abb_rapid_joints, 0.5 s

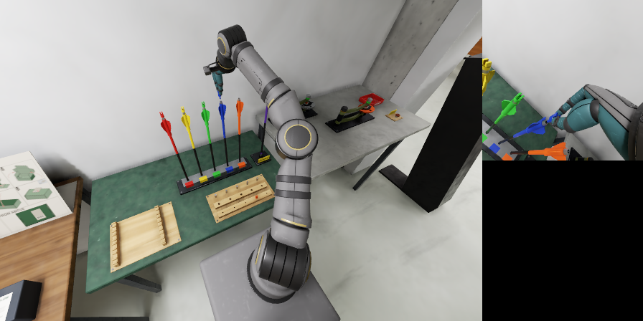R joints 44 55 92 51 -71 77 12, 624 -78 473, 0 0 -100, 100 0 0, 0, tips 13 31 105, 14 47 106, 6 37 57. Torso joints 588. Base. Camera 10 125 825, 59 -28 -76, -43 -90 0
MoveAbsJ [43.9,55.5,92.4,50.5,-71.1,76.6,12.1], vmax, fine, tool0;
g_MoveTo 0.0;
Set_thumb [13.0,30.9,104.7];
Set_index [13.7,47.2,106.4];
Set_middle [5.6,36.7,57.3];
Set_torso [588.4];
Set_base [0.0,0.0,0.0];

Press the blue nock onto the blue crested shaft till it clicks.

MoveAbsJ [47.5,56.6,92.4,56.0,-71.2,72.4,14.0], vmax, fine, tool0;
Set_thumb [13.5,37.0,103.0];
Set_index [14.5,40.5,103.9];
Set_middle [5.5,36.7,57.2];
